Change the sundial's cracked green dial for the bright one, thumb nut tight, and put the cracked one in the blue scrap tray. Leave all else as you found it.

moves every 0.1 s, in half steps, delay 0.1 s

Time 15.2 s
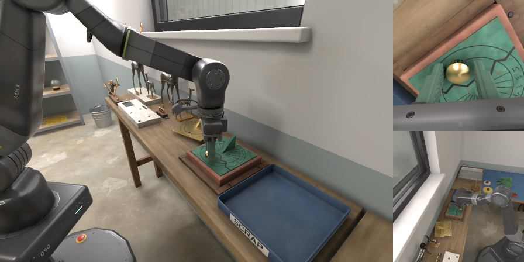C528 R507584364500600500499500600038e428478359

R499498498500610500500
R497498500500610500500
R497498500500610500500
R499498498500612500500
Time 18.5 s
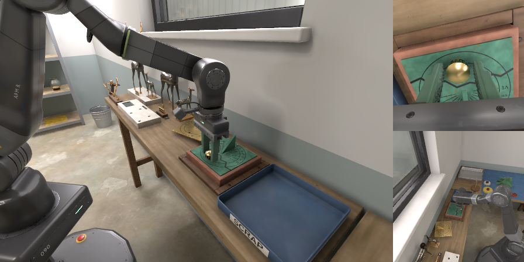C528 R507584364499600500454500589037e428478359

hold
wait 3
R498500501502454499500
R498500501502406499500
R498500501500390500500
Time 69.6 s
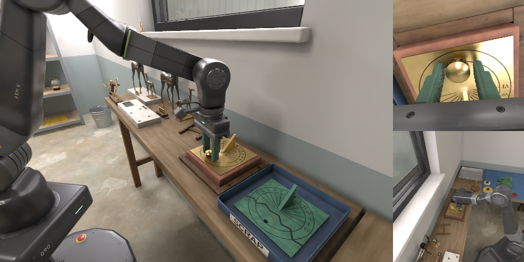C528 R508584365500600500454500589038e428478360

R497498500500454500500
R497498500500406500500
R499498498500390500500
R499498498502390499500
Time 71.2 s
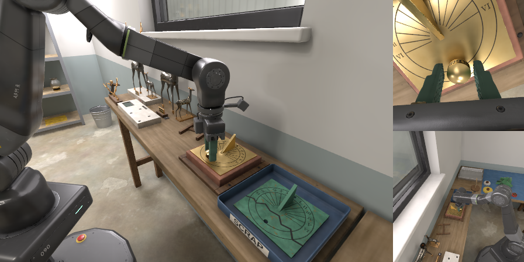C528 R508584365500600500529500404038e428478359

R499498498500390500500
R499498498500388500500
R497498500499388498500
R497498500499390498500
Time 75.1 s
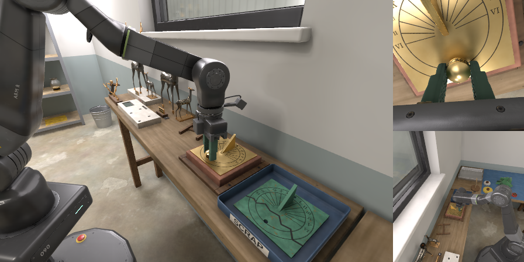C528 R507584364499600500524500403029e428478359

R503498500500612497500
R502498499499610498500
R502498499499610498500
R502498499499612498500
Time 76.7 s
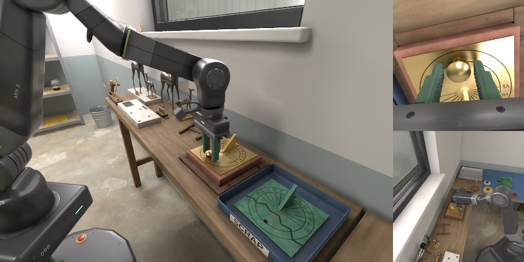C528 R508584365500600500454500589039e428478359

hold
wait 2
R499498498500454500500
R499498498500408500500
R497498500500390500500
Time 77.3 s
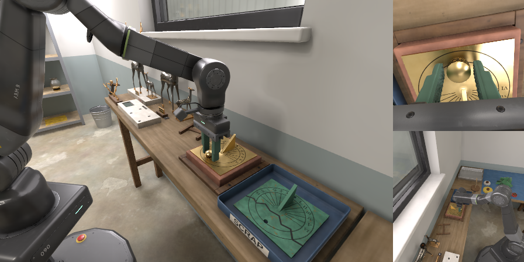C528 R508584364500600500442500581038e428478359

R497498500500390500500
R499498498500390500500
R499498498500388500500
R497498500500388500500
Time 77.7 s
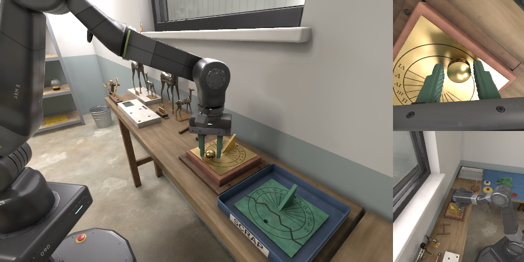C528 R508584364500600500401500512038e428478359

R497498500500390500500
R499500498502390499500
R499500498502390499500
R497498500500390500500
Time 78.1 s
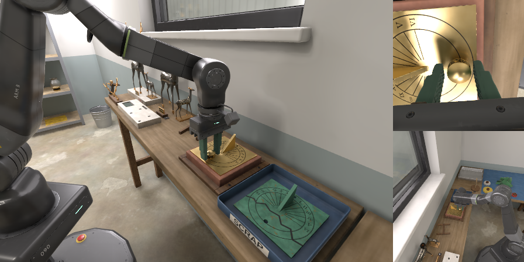C528 R508584364500600500425500434038e428478359

R497498500500388500500
R499498498500388500500
R499498498500390500500
R497498500500390500500
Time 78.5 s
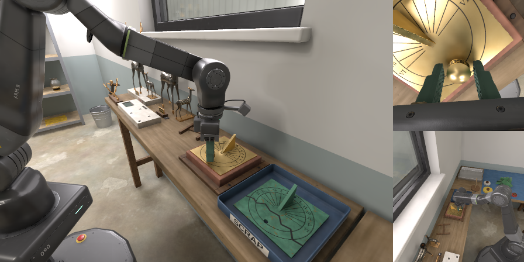C528 R508584364500600500498500400038e428478359

R497498500500390500500
R499498498500388500500
R500498500500388500500
R499498498502390499500
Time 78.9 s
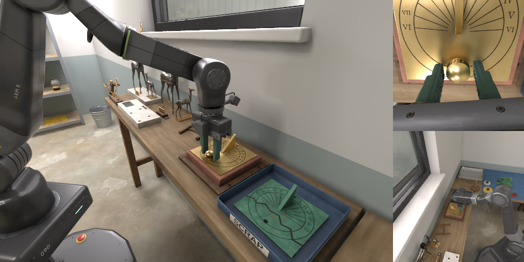C528 R508584364499600500573501432038e428478359

R497498500502390499500
R497498500499390498500
R499500498499388498500
R499500498500388500500
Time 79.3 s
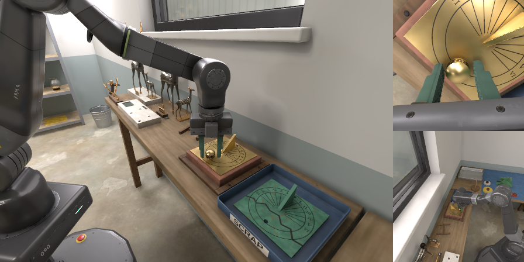C528 R508584364500600500600500508038e428478359

R499498498500390500500
R497498500500390500500
R497498500500390500500
R497498500500390500500
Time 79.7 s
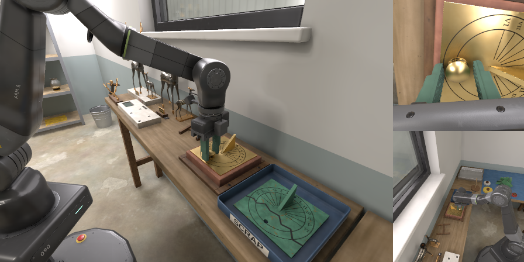C528 R508584364500600500561500580038e428478359

R499498498502396499500
R499498498502434499500
hold
hold
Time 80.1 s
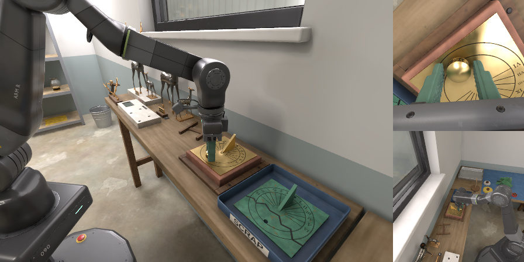C528 R508584364500600500496500600038e428478359

R497498500500500500462
hold
hold
hold
hold
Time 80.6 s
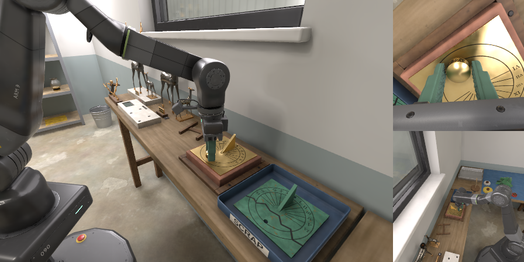C528 R508584364500600500494500600029e428478359

hold
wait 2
R499498498500548500500
R499500498500594500500
R499500498500610500500
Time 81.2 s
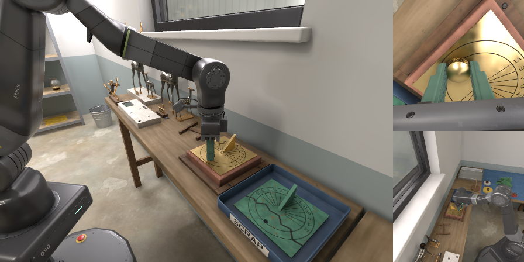C528 R508584364500600500518500598029e428478359

R499500498500610500500
R500498500500610500500
R500498500500610500500
R500498500500612500500
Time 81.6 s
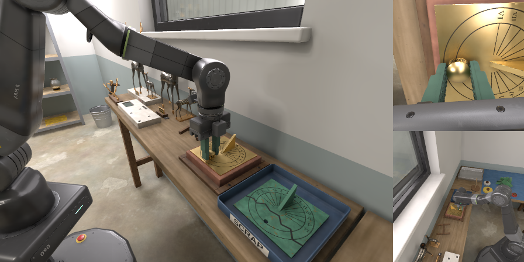C528 R508584364500600500585500553029e428478359

R500498500500612500500
R500498500500610500500
R500498500500610500500
R500498500500612500500
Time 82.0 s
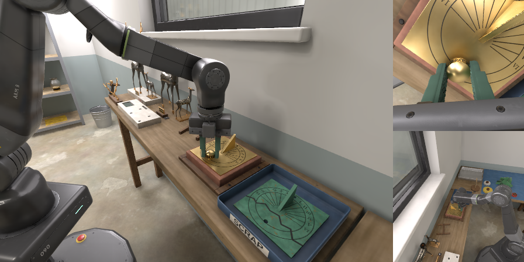C528 R508584364500600500596500472029e428478359

R500498500500612500500
R500500500500610500500
R500500500500610500500
R502500499500610500500
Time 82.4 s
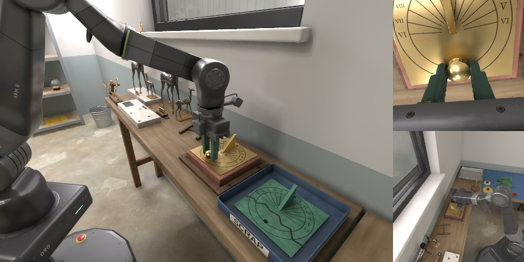C528 R507584364500600500544500410029e428478359

R502500499500612500500
R502498499500612500500
R502498499500610500500
R502498499499610498500
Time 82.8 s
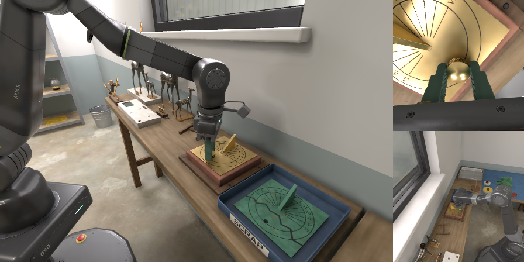C528 R507584365499600500463500407029e428478359

R502498499499612498500
R502498499499612498500
R502498499499610498500
R500498497500610500500
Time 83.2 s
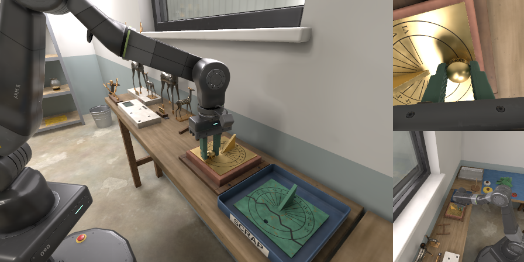C528 R508584365500600500406500466029e428478359

R500498497500612500500
R500500497500612500500
R500500497500610500500
R500500497500610500500
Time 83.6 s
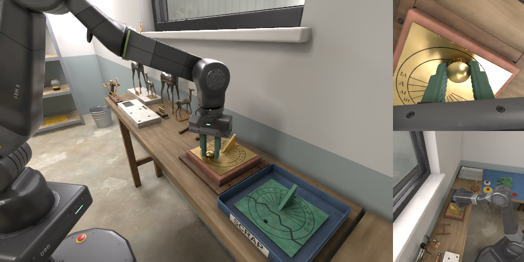C528 R508584365500600501412500547029e428478359

R499500498498604501510
R499498498498566501500
hold
hold
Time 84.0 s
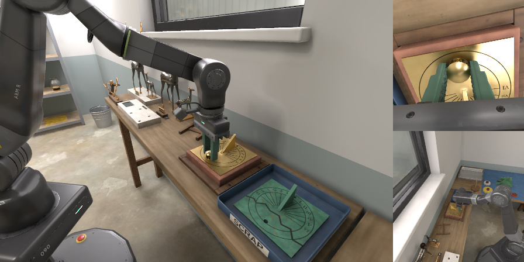C528 R508584365499600500454500589029e428478359

hold
hold
hold
hold
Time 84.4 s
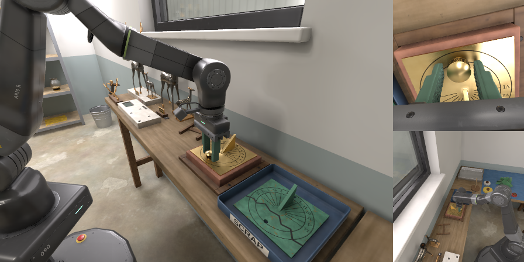C528 R508584364499600500453500589039e428478359

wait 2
R499500498502454499500
R499500498502408499500
R497498500500392500500
R497498500500390500500
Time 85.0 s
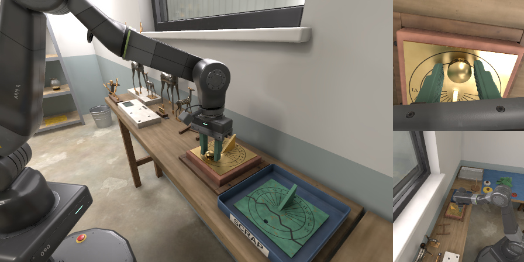C528 R508585364500600500420500560039e428478359

R499498498500388500500
R499498498500388500500
R497498500500390500500
R497498500502390499500
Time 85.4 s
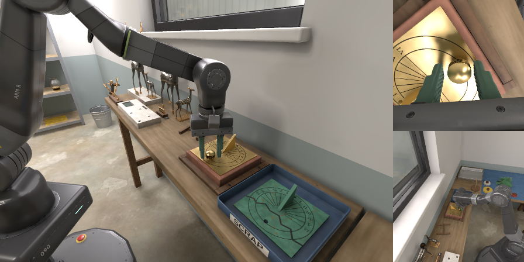C528 R508584364500600500402500481039e428478359

R499498498502388499500
R499498498500388500500
R497500500500390500500
R497500500500390500500
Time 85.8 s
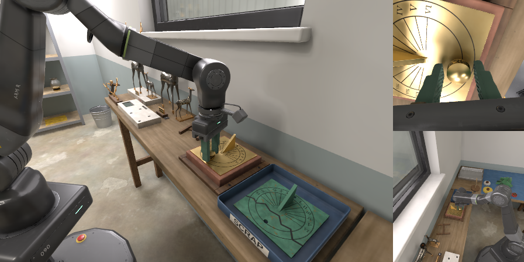C528 R508584364500600500449500414039e428478359

R499498498500390500500
R499498498500388500500
R499498498500388500500
R497498500500390500500
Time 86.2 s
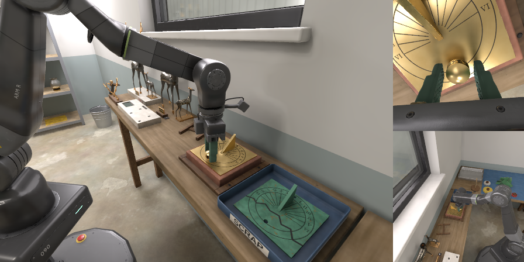C528 R508584364500600500529500404039e428478359

R498498501502390499500
R497498500502390499500
R499498498499390498500
R499498498499388498500
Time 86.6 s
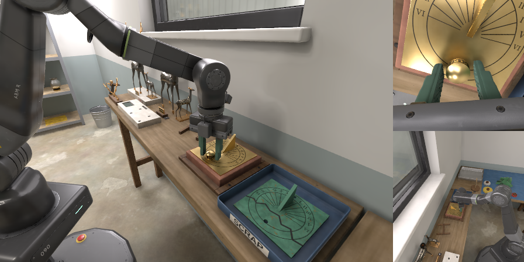C528 R508584364500600500590500457039e428478359

R497498500500388500500
R497498500500390500500
R499498498500390500500
R499500498500390500500
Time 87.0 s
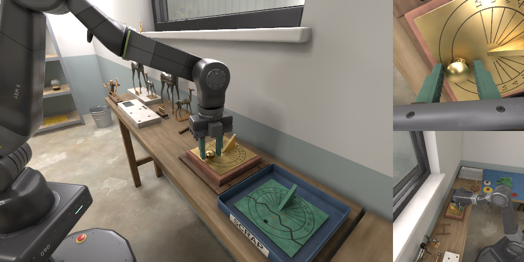C528 R508584364500600500592500539039e428478359

R499500498500388500500
R497498500500388500500
R497498500502390499500
R499498498502398499500
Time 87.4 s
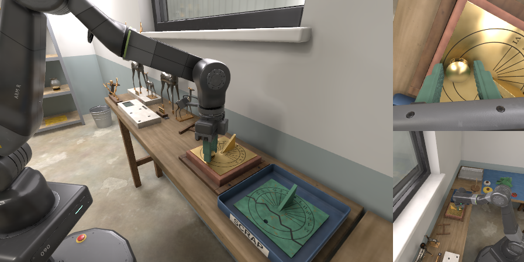C528 R508584364500600500533500594039e428478360

R499498498500436500500
R497498500500476500500
hold
R499498498500500500461
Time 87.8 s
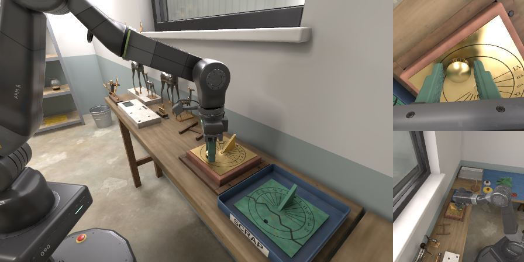C528 R508584364500600500494500600039e428478359

hold
hold
hold
hold
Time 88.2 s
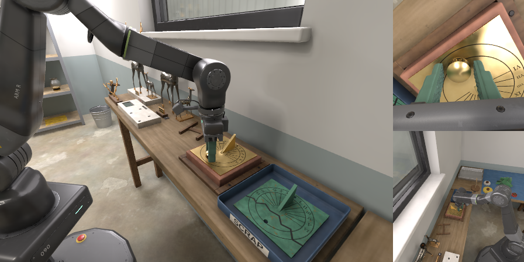C528 R508584364500600500494500600032e428478359

hold
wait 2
R497498500500548500500
R499498498500594500500
R497498500500610500500
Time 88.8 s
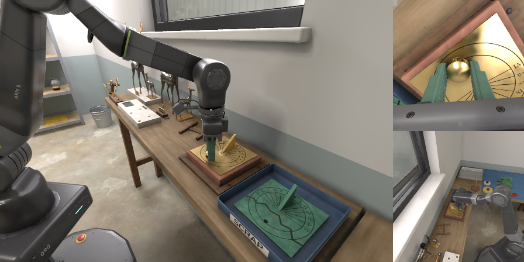C528 R508584364500600500508500600029e428478359

R497498500500610500500
R497498500500610500500
R498498501500610500500
R500498500500612500500
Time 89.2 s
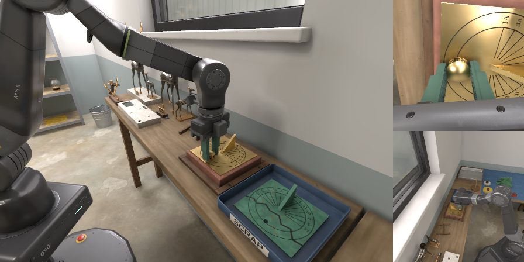C528 R508584364500600500579500561029e428478359

R500498500500612500500
R500498500500610500500
R500498500500610500500
R500498500500612500500
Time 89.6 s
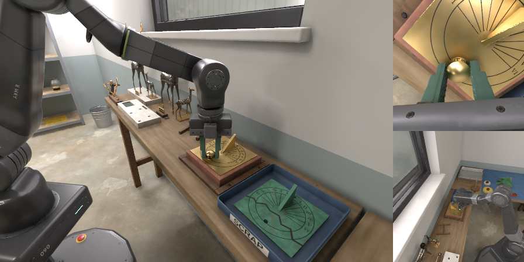C528 R508585364500600500598500483029e428478359

R501498502500612500500
R501498502500610500500
R501498502500610500500
R503498500500612500500
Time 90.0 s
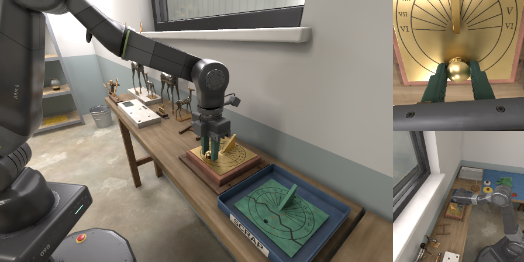C528 R507585364500600500553500415029e428478359

R503498500500612500500
R502498499500610500500
R502498499499610498500
R502498499499612498500
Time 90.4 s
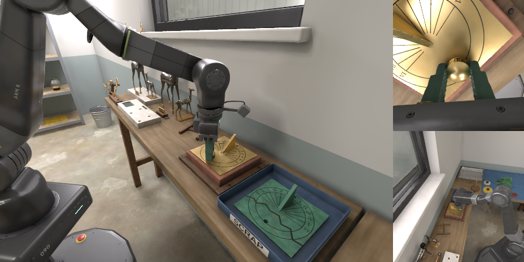C528 R507585365499600500473500404029e428478359

R502498499499612498500
R502498499499610498500
R500498497500610500500
R500498497500610500500
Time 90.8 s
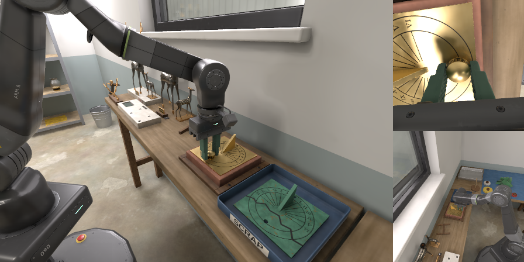C528 R507585365500600500410500456029e428478359

R500498497500612500500
R500498497500612500500
R500498497498610501500
R500498497498610501500
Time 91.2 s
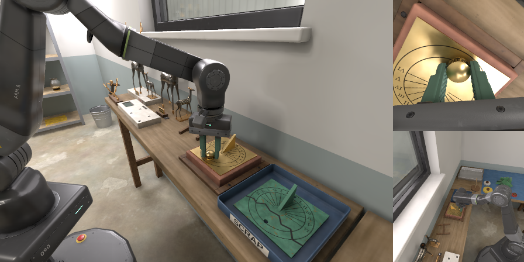C528 R508585365500600501407500537029e428478359

R499498498500604500510
R499498498500566500509
hold
hold
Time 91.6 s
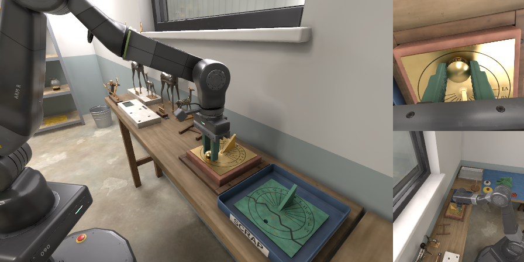C528 R508585365500600500453500588029e429478359

hold
hold
hold
hold
R499500498500454500500
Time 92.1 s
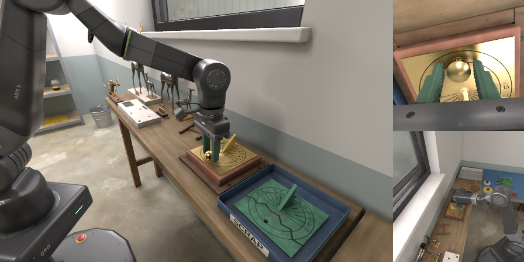C528 R508585364499600500453500588038e429479359

R499500498500408500500
R499498498502392499500
R497498500502390499500
R497498500500388500500
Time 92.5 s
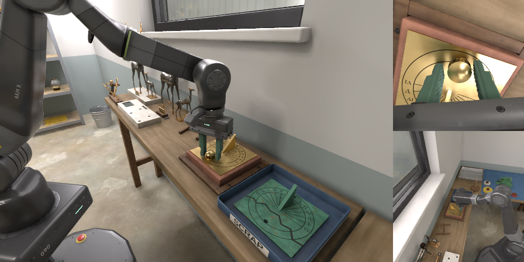C528 R508585364500600500410500543038e429479359

R497498500500390500500
R499498498500390500500
R499498498500390500500
R497498500500390500500
